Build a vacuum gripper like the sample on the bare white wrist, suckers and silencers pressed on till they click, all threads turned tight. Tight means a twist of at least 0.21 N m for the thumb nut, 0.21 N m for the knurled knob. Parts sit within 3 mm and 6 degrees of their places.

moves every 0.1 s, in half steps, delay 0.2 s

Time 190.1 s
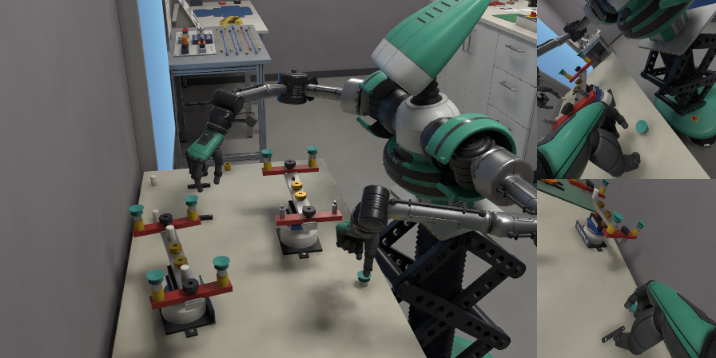C526 R457670582501600499431500427026t515518624i515575626m506543574r490540566l479539560e518633671 L548679501501600501510501401029t515484624i515423625m507457574r490460566l479461559e628633459

R451550549500520502500
R470546530500512500500
R487538513500506500500
R496522502
R500508500
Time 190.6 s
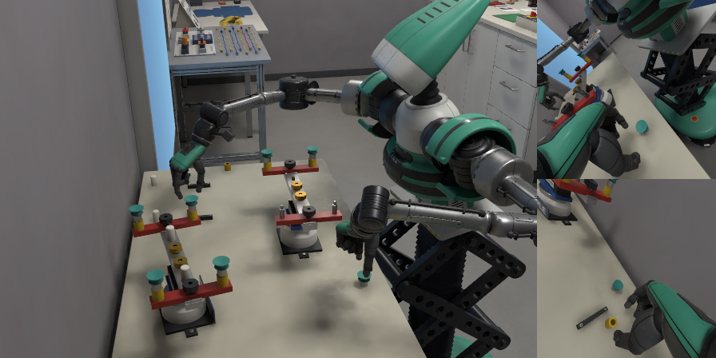C526 R443682593501600499420500441026t515518624i515575626m506543574r490540566l479539560e519638672 L548679501501600501510501401029t515484624i515423625m507457574r490460566l479461559e628633459

hold
hold
R500518500t500502500i500497500
R500536500502500502500t500504500i500494500e500504500
R500546500t500504500i500494500
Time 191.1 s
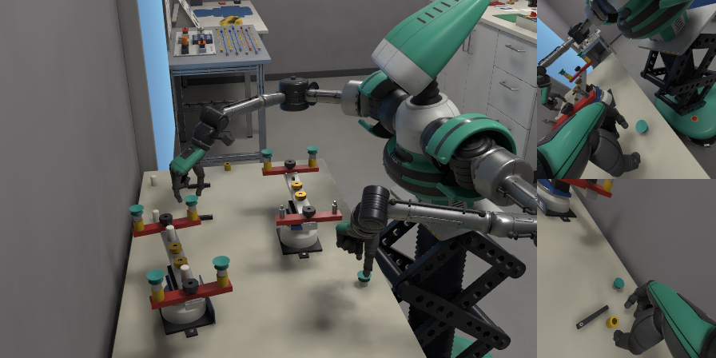C526 R443684594500600499419500441026t515518624i515575626m506543574r490540566l479539560e519639672 L548679501501600501510501401029t515484624i515423625m507457574r490460566l479461559e628633459

R500538500t500504500i500494500
R500528500t500504500i500494500
R500514500i500494500
Rt500504500i500494500
Rt500504500i500494500
